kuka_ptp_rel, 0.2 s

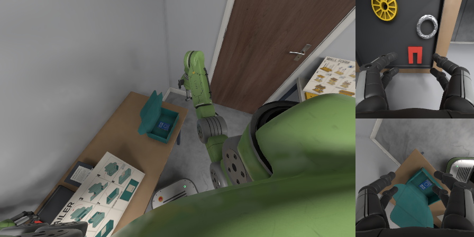R joints 13 -2 74 43 136 130 -59, 580 -298 286, 21 0 -98, -98 0 -21, 80, tips 19 -48 147, 18 48 146, -18 48 146, -18 -48 146. L joints 69 26 28 30 149 100 35, 273 692 75, 0 0 -100, -70 71 1, 72, tips 18 44 147, 18 -44 146, -18 -44 147, -18 45 146. Torso joints 835. Base. Camera 96 -25 867, 48 -22 -85, -41 -91 0

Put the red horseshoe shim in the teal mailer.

R: PTP_REL {A1 0.01, A2 -0.08, A3 0.06, A4 0.04, A5 -0.01, A6 0.03, A7 -0.02}
R: GRIP(80.0)
L: PTP_REL {A1 0.03, A2 0.27, A3 -0.27, A4 -0.15, A5 0.10, A6 -0.20, A7 0.06}
L: GRIP(71.8)
